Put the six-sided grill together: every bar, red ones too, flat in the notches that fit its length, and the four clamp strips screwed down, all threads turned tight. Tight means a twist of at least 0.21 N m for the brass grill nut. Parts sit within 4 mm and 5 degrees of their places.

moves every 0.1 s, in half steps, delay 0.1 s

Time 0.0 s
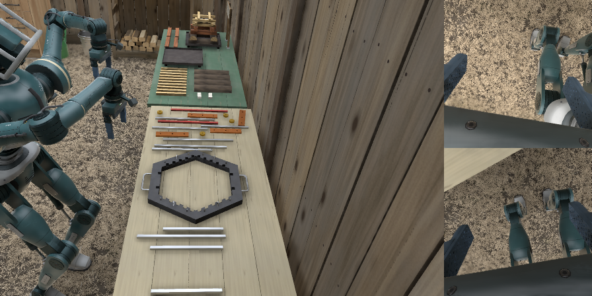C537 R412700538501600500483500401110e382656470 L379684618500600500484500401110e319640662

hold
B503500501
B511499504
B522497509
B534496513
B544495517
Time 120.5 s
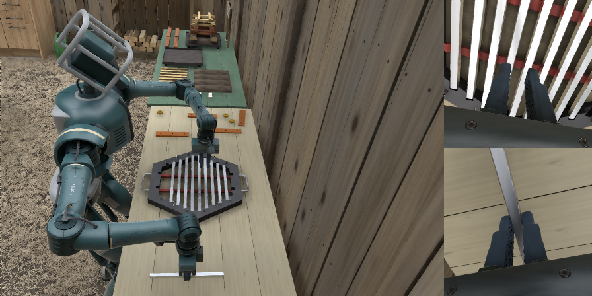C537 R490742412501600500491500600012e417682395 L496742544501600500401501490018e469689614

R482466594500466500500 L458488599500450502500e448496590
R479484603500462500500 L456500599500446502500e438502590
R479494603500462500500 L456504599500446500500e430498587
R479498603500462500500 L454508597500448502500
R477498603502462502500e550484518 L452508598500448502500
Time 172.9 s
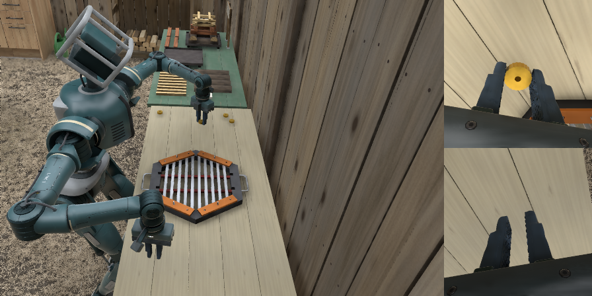C537 R465731418500600500401500511018e392680403 L490738619500600501578501437028e431683668

L482494394500496500500
L482500394498494500500
L483502391498494500500e579506450
L483500391500496500500
L481500392500496500500
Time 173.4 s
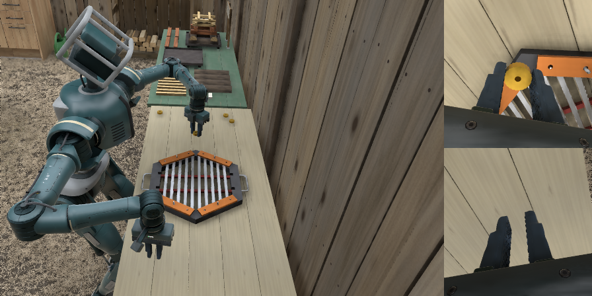C537 R465731418500600500401500511018e392681403 L485737589500600501580501440028e450685658

L482500394498494500500
L484500393498494500500
L484500393
L481502392500496500500e561502404
L483500391500494500500e553498397
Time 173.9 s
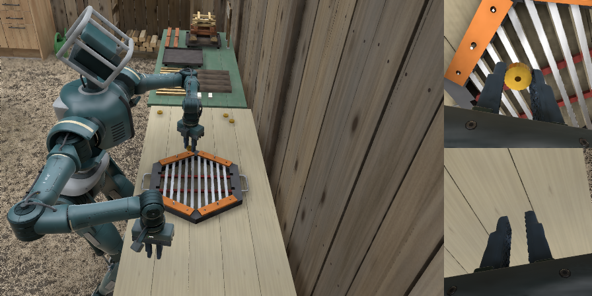C537 R465731418500600500401500511018e392681403 L480737559499600501583501444028e471688636

L483500391498494500500e543500395
L483500391498496498500
L484500393498496498500
L482500394500496500500
L481502392500496500500
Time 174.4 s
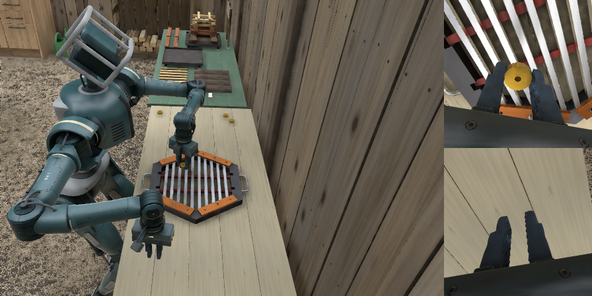C537 R465731418500600500401500511018e392680403 L475738529500600501585501448028e482688607

L483502391498496500500
L485500399498496500500
L484500409498496498500
L487500427498496498500e486492431
L493500448
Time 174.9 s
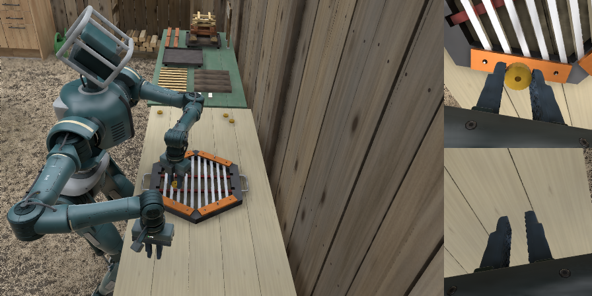C537 R465731418500600500401500511018e392680403 L471738502500600500587500451028e482689578

L497500472
hold
L500500500500500500500
hold
L500504502
L500534502500508500500
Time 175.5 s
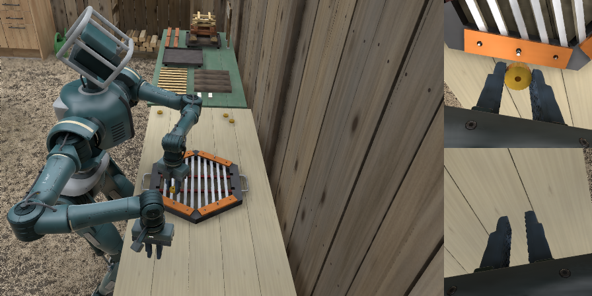C537 R465731418500600500401500511018e392681403 L470738496500600500588500452028e480688571

L502564500500516500500
L502560500500512500500
L500540500
L500524500
L500516500
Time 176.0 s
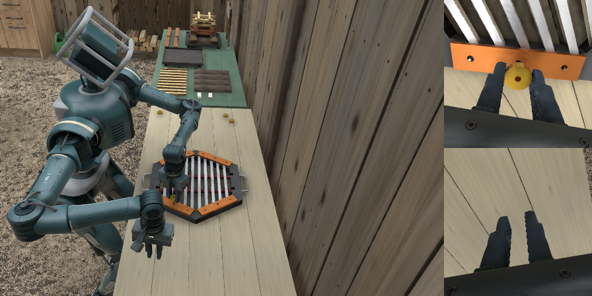C537 R465731418500600500401500511018e392681403 L470750497500600500584500445028e479694571

L500508500
L500502500
hold
hold
L500506500
L500512500500508500500
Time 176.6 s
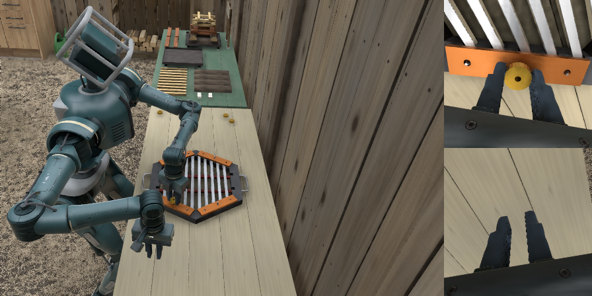C537 R465731418500600500401500511018e392681403 L470752497500600500584500445028e479695571

L500510500500544500500e500496500
L500502500500582500500e502486500
L500502500500600500500
L500502500500604500500
L500502500500604500500
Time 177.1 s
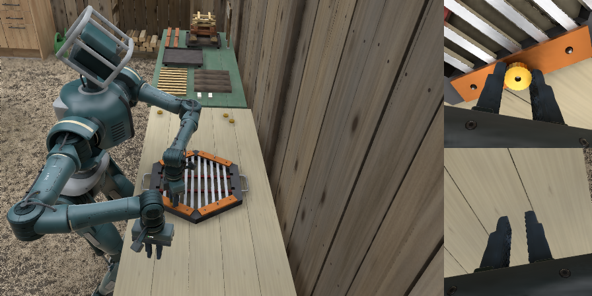C537 R465731418500600500401500511018e392681403 L470754497500600500537500407028e479694571

L500502500500604500500e502488498
L500502500500604500500
L500502502500604500500
L500502502500604500500e502488500
L500502502500604500500
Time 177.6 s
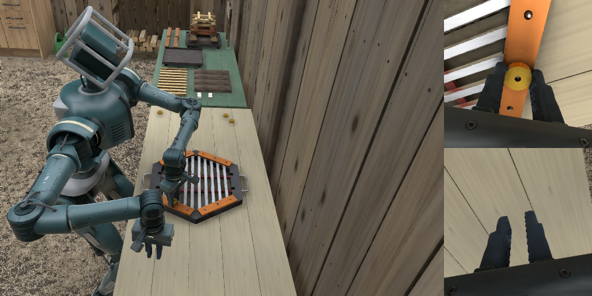C537 R465731418500600500401500511018e392681403 L470754496500600500443500418028e479692571

L500502502500604500500
L500502502500602500500
L500502502500602500500e500494500
L500502502500604500500
L500502502500604500500
